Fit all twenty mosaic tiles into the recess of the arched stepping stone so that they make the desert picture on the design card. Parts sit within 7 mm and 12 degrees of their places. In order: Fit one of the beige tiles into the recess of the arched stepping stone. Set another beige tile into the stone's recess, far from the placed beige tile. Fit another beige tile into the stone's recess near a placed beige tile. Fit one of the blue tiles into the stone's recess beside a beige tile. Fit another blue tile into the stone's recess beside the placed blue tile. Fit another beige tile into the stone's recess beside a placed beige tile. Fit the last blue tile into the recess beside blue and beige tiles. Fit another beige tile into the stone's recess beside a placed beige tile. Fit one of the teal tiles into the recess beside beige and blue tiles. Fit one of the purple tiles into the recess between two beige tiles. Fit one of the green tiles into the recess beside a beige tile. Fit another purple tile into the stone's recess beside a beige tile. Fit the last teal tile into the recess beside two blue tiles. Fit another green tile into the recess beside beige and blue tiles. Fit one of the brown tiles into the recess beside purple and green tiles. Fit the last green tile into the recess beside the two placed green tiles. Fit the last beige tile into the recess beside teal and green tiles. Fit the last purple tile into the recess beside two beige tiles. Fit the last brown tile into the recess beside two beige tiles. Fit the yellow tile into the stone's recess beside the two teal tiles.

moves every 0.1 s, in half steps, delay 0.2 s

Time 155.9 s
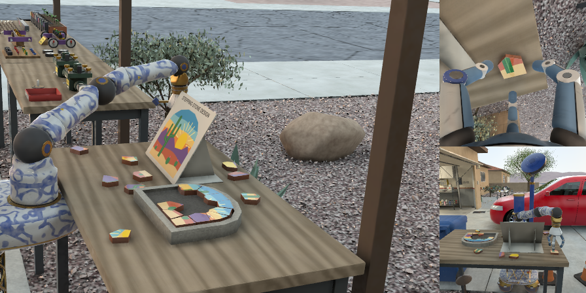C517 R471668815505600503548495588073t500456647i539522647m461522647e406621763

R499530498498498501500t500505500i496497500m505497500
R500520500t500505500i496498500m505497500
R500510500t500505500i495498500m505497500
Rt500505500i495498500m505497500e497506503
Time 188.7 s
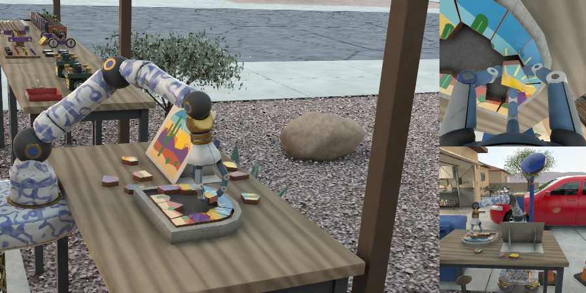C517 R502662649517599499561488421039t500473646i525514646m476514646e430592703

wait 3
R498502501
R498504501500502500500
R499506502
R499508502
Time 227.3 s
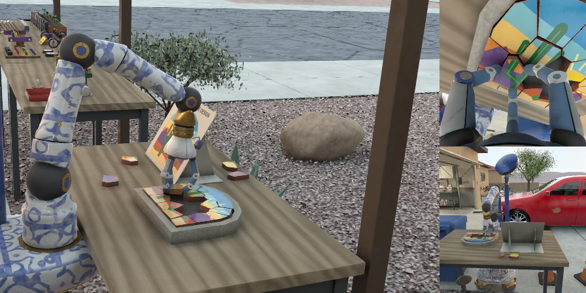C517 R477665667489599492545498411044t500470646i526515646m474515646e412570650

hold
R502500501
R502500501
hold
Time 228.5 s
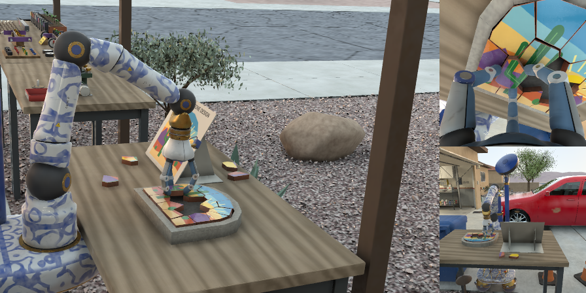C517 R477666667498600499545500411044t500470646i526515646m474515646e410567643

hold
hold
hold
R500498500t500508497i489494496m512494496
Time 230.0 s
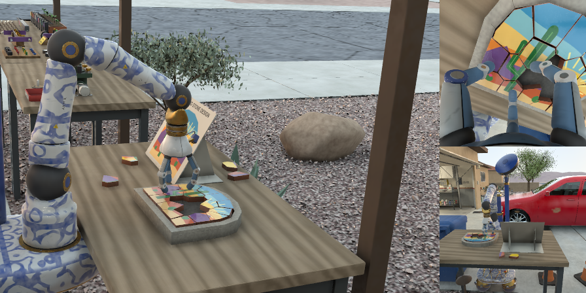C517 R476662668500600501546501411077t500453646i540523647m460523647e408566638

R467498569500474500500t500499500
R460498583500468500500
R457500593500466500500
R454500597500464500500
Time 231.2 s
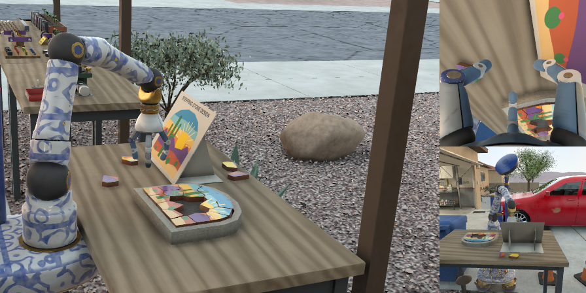C517 R450661721500600500592500462082t500451646i542524647m458525647e403573661

R454500597502464501500
R455500593502464499500
R460502583502468499500
R467506571502474499500
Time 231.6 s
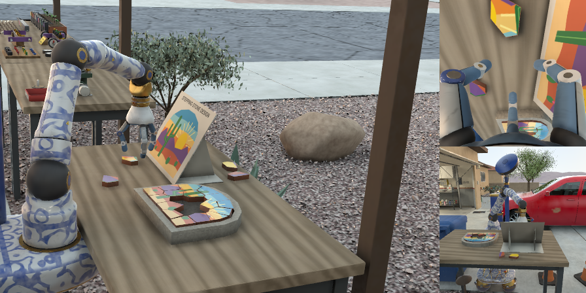C517 R440661741500600500599500488082t500451646i542524647m458525647e402580674

R477512552502480501500
R484516533501486502500
R494514516e493512514
R497510505e491506506
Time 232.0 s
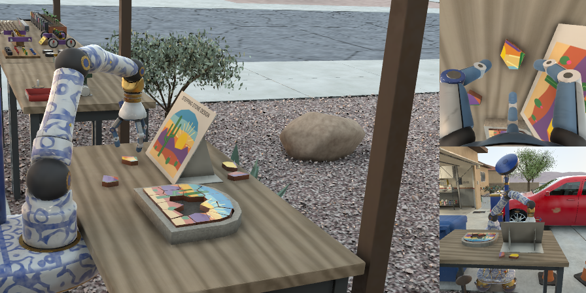C517 R433663755500600500600500506082t500451646i542524647m458525647e402586682

R500504500502500499500
hold
hold
hold
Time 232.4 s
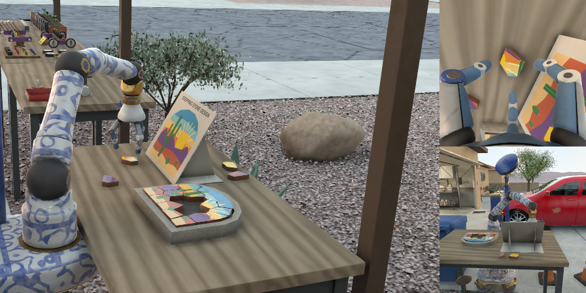C517 R433665756500600500600500508082t500451646i542524647m458525647e401587683

hold
R499510498500498500500t500505500i496497500m504497500
R498522499
R498532499500496500500t500505500i496497500m504498500
R498536499t500505500i495498500m505498500
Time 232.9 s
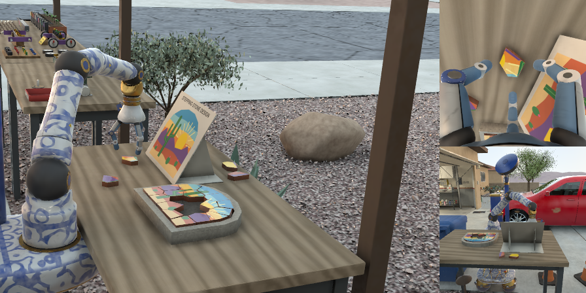C517 R433667756500600500600500509075t500455646i540523647m460523647e401587683

R499536498502496499500t500505500i495498500m505498500
R499530498t500505500i495498500m505497500
R499518498t500505500i495497499m505497499
R500508500t500505500i495497499m505497499
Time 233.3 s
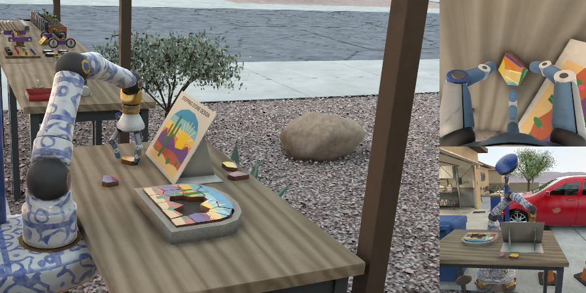C517 R432675756500600501599500512062t500461646i534520647m466520647e401588684

R500504500t500505500i496497500m505497500
Rt500505500i496498500
Rt500501500i500500501m500499500
Rt500506498i492495497m508495497
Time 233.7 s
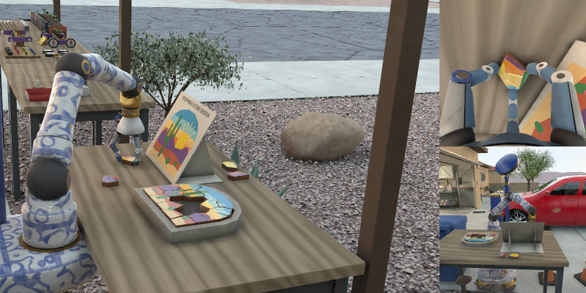C517 R432676756500600501599500512054t500466647i530518647m470518647e401588684

Rt500513496i483490494m517490494
Rt500518494i477487490m523487490
Ri479488491m522488491
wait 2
R500496500
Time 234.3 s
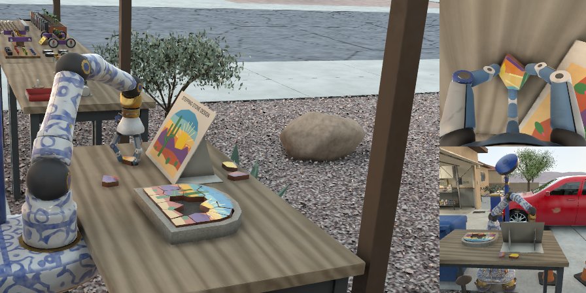C517 R432676756500600501599500512050t500467646i529516646m471517646e401588684

R500490500
R499476498
R499460498
R504444493500496500500
R510436485500492500500
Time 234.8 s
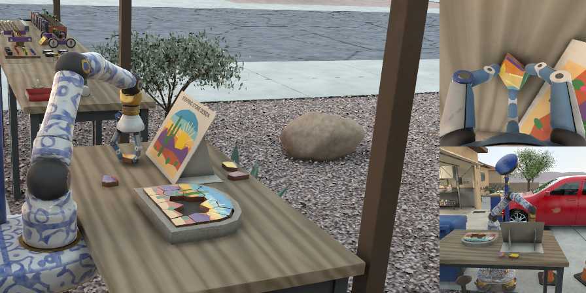C517 R432671756500600501599500512050t500467646i529516646m471517646e401587683

R519446470500488500500
R523462456500482500500
R532480442498474501500
R539492429498470499500i479489491
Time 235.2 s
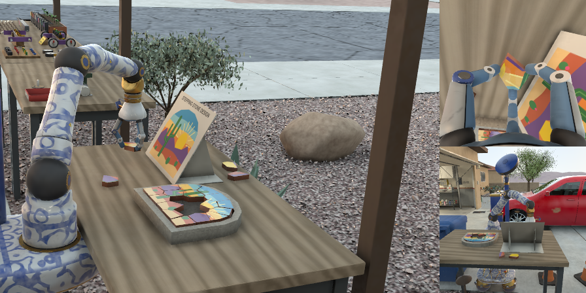C517 R435660750500600501598500520050t500467646i529516646m471517646e402582676

R545500421499466498500
R548500417500464500500
R549498414500462500500
R548498417499462498500
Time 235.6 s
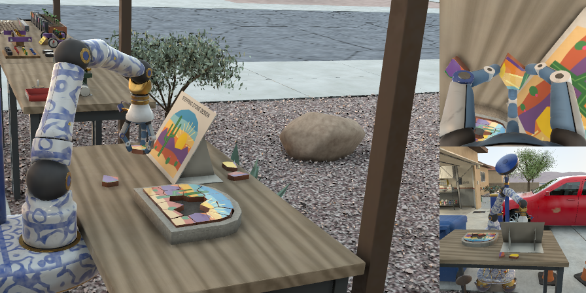C517 R445660734500600502590499543050t500468646i529517646m471517646e405575665

R546498417498464499500
R546500419498464499500
R545500421498466499500
R543498422499466498500
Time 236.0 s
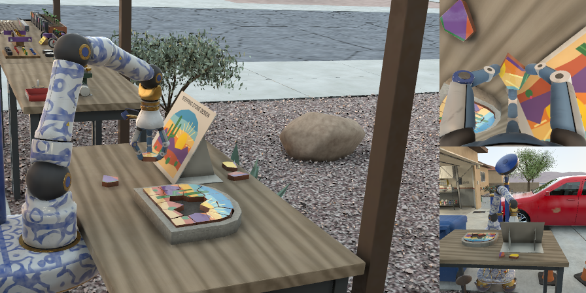C517 R455660717501600502575498566050t500468646i529517646m471517646e408570654

R542498424499466498500
R542498426498468499500
R541500429498468499500
R541500429498468501500
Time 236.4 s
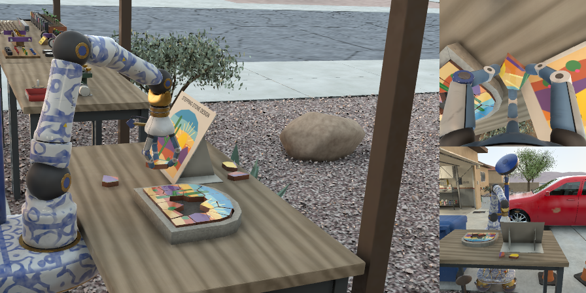C517 R464659701502600502557497582050t500468646i529517646m471517646e409568646

R539498431499470498500
R539500431499470498500
R538500434499470498500i478490492m522489491
R538498434498472499500
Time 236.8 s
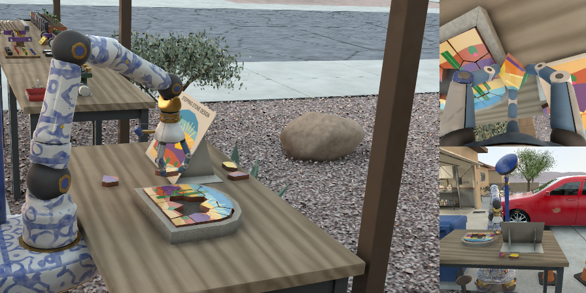C517 R473660686503600503537497593050t500468646i529517646m471517646e410567640

R537498436498472499500
R537500436498472499500
R537500436499472498500
R535500437499472498500
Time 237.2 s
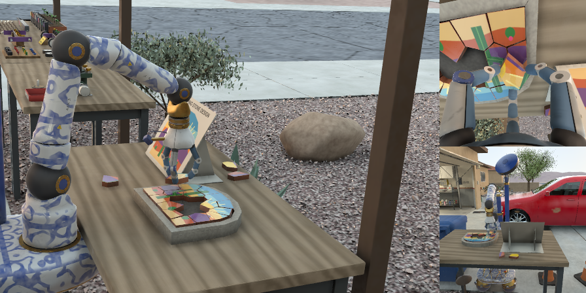C517 R481660673503600502517497598050t500468646i529517646m471517646e411567638

R535500439499472498500
R534502441498474499500
R528506451498478499500
R521512463499484498500e511504511
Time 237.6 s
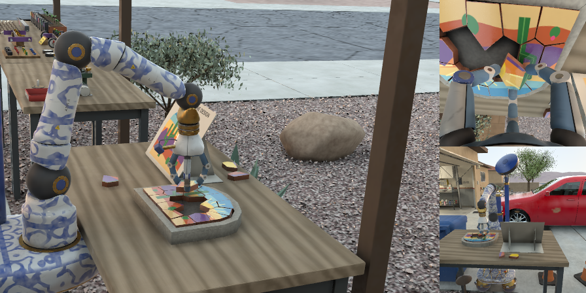C517 R489660658504600503495497600050t500468646i529517646m471517646e414567637

R513512478500492500500e509504512
R504508493498496501500
R501504498
R500502500499500498500
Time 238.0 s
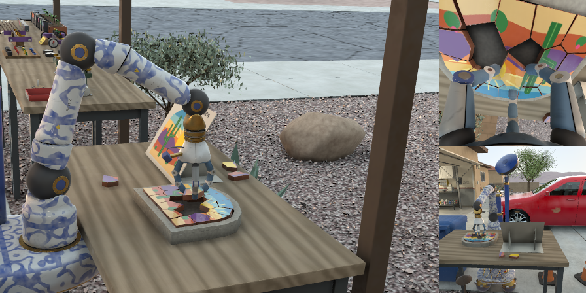C517 R491662655503600503489497599050t500468646i529517646m471517646e416568638

hold
hold
Rt500515495i478489491m523489491
hold
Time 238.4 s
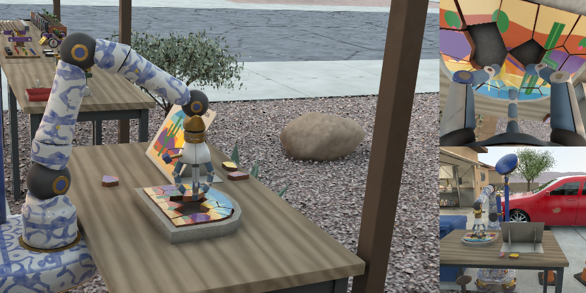C517 R492663655504600503489498599050t500468646i529517646m471517646e416568638

hold
R504502499500498500500
R506504500502496499500
R506506500501496498500
R504508499
R502514499
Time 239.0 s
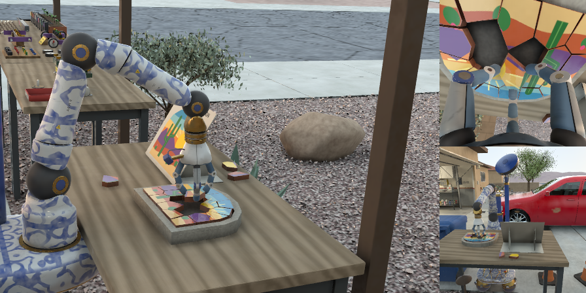C517 R493663655505600504487497599050t500468646i529517646m471517646e416568639

R500516500
R500512500
R501506502
R503502503
